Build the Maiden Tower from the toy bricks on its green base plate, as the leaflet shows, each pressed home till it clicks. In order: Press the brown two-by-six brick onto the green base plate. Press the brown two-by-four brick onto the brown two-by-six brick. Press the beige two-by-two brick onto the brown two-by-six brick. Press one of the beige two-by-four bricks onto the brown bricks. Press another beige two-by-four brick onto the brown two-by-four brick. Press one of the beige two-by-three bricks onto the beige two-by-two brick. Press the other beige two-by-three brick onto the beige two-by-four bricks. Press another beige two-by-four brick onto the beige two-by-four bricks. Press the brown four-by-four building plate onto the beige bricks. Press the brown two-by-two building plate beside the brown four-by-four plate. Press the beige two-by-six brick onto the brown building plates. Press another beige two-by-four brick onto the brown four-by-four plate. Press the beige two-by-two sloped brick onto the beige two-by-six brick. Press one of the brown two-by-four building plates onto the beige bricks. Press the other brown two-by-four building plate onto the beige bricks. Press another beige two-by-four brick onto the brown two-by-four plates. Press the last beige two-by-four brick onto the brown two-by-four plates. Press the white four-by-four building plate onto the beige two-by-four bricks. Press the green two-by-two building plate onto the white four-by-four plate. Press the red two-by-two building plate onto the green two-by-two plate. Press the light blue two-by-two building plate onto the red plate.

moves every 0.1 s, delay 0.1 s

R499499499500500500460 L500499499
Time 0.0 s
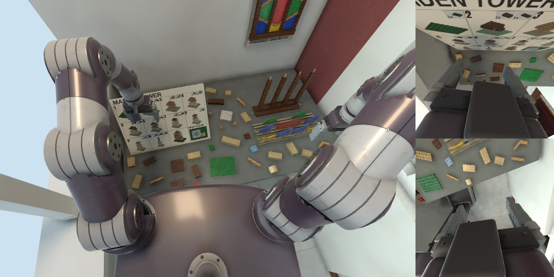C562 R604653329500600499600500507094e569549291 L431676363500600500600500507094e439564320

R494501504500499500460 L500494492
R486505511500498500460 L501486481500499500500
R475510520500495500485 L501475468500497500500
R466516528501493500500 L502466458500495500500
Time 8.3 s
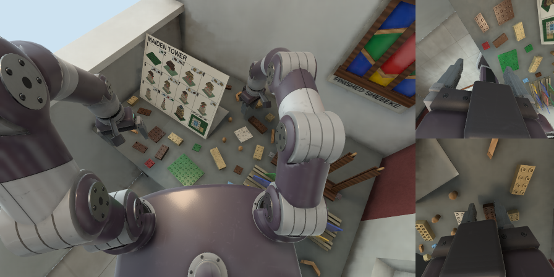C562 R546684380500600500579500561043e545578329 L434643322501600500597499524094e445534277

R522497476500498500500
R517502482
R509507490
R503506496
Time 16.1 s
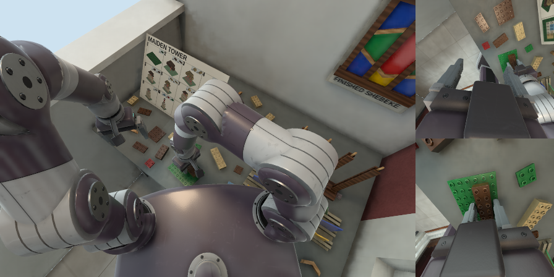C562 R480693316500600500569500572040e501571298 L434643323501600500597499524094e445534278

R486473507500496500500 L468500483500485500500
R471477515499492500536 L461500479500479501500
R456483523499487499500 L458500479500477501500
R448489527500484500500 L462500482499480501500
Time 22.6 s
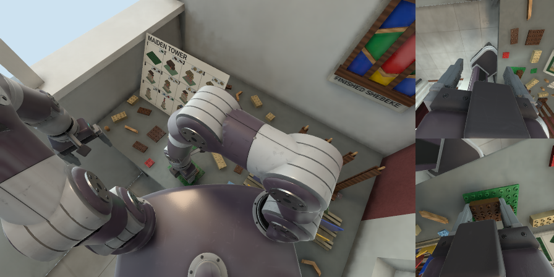C562 R477691308500600500428500570063e500568292 L408643310501600500578499563094e437534273

R500503500
R501504499500500500500
R501505500499500500500
R501507499498500500500
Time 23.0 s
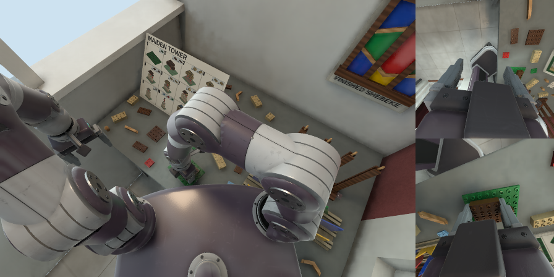C561 R477691308501600501428500569063e499569293 L408643310501600500578499563094e437534274

R501509499499500499500
R501511500501500499500
R501510500502500501500
R501509500503500503500
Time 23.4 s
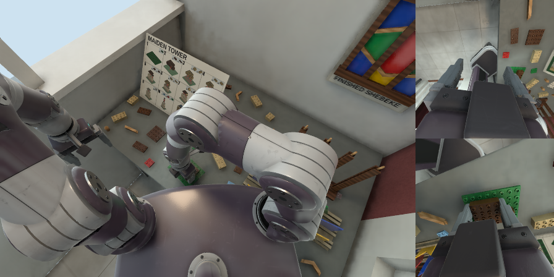C561 R477692308502600500428501569063e498570294 L408643310501600500578499563094e437534274

hold
R501507500501500503500
R501503500500500501500
R501500500500500499500
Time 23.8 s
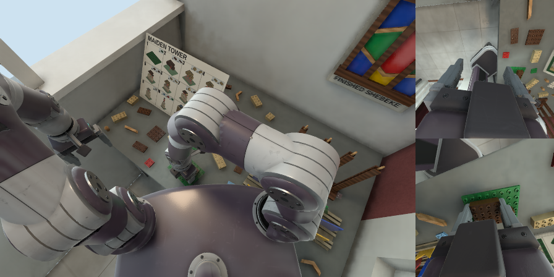C561 R477692308499600501428498570063e499570293 L408643310501600500578499563094e437534274

R501499500
hold
hold
R501499499499500499514
R501499499499500500508
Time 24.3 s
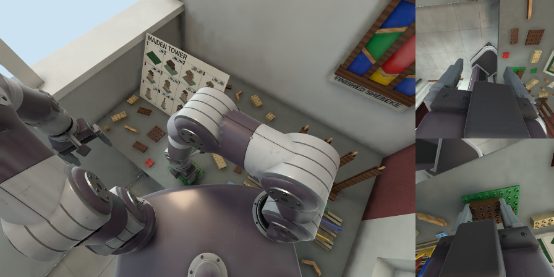C562 R477692308500600501428499569063e499570293 L408643310501600500578499563094e437534273

R501500500500500500500
hold
hold
R501499499
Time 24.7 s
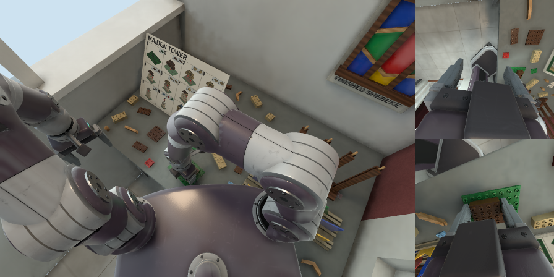C562 R477692308500600501428500570071e499570293 L408643310501600500578499563094e437534273

hold
hold
R501488499
R504478501500501500500
R515478510500504500500
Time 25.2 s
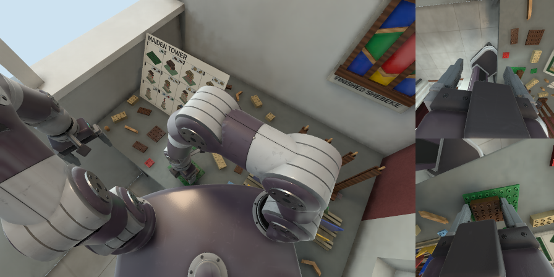C562 R477689308500600501428499570071e499568292 L408643310501600500578499563094e438534273

R529485521500509500472
R542489531500514500500
R550491536500519500500
R553493538500523499500
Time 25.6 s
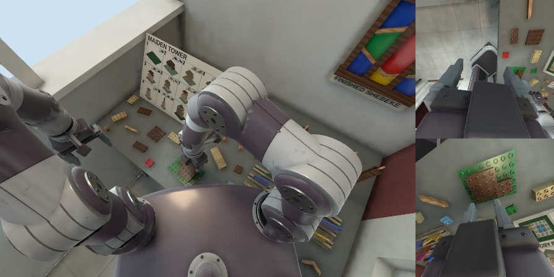C562 R490683317500600501439499580043e509562296 L408643310501600500578499563094e437534273

R555494540500527499500
R554495539500529499500
R555495539501531499500
R555496539501531499500
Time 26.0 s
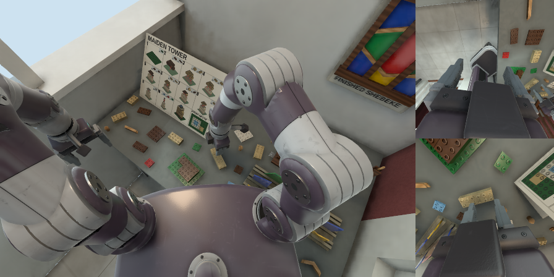C562 R512680333499600499475500597043e523560305 L408643310501600500578499563094e437534273

R555497540501532499500
R555498539500532499500
R555498538500532498500
R555499539500531498500
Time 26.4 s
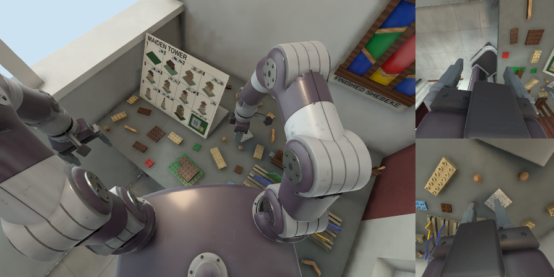C562 R534679350499600500520501598043e537561313 L408643310501600500578499563094e437534273

R554500539501529499500
R554501539501526499500
R554501538501524499500
R548503534501519499500
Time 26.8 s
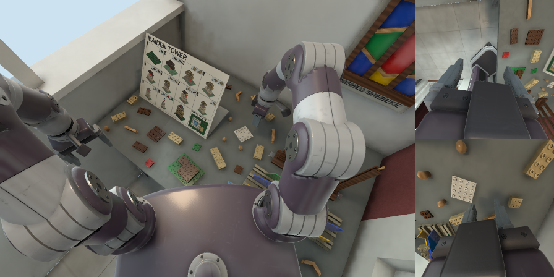C562 R556680366499600499557501582043e549567321 L408643310501600500578499563094e437534273

R541505529501514499500
R528508520501508499500
R517509512501505499500
R507506504
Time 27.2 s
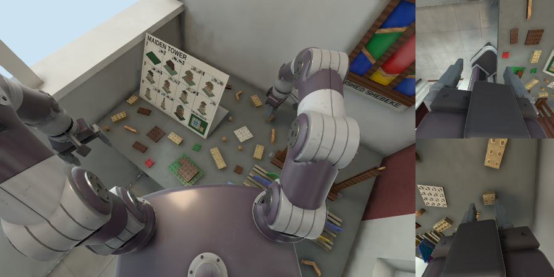C562 R571683377499600500571501571043e558576328 L408643310501600500578499563094e437534273

hold
hold
hold
R500499500
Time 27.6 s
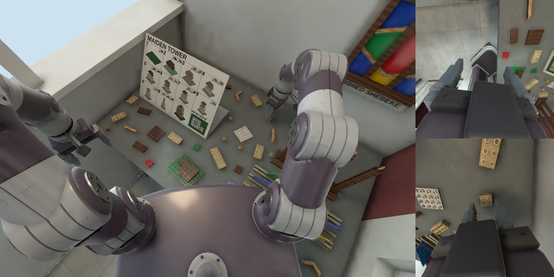C562 R572684378500600500572500570043e559578329 L408643310501600500578499563094e437534273

hold
R501503499500501500500
R503511499500504500500
R504517499500505500500
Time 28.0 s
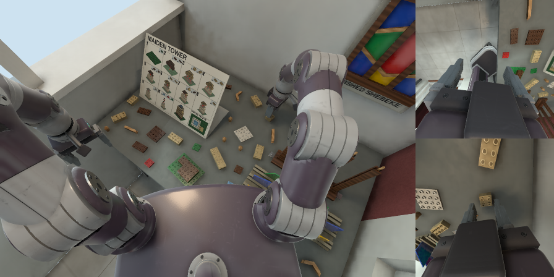C562 R572685378500600500572500569043e560578329 L408643310501600500578499563094e437534273

R503519500
R501517499
R500511499
R500505499
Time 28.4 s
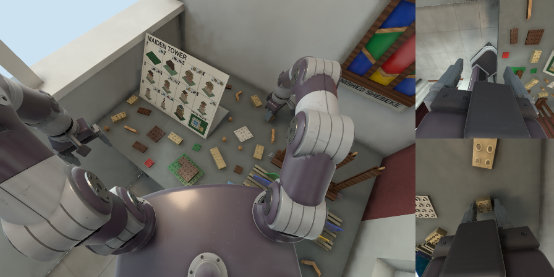C562 R573693378500600500575500566043e561584331 L408643310501600500578499563094e437534273

hold
hold
R500499499500500500460
R500499499500500500460
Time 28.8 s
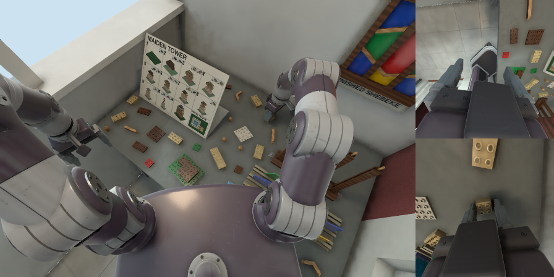C562 R573693378500600500575500566043e561585331 L408643310501600500578499563094e437534273

R500499499500500500469
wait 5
R499499500
hold
R499499499
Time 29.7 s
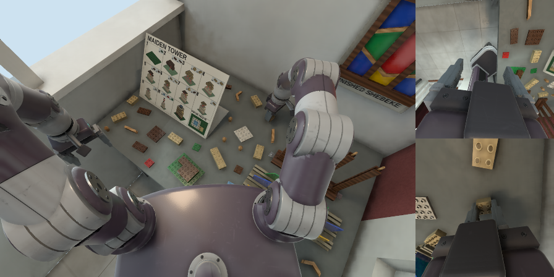C562 R573693378500600500575500566031e561585331 L408643310501600500578499563094e437534273

hold
hold
R500487499
R498475498
